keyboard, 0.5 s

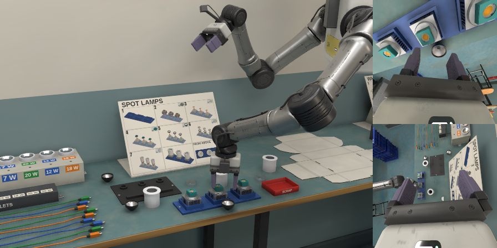R 66 253 1690, -67 60 -44, -49 10 87, 94. L 134 660 1384, 0 100 0, 99 0 -15, 59. Base. Camera 746, 0 31 95, 100 -1 0

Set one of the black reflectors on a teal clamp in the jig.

L> d5 f4 s9 q20
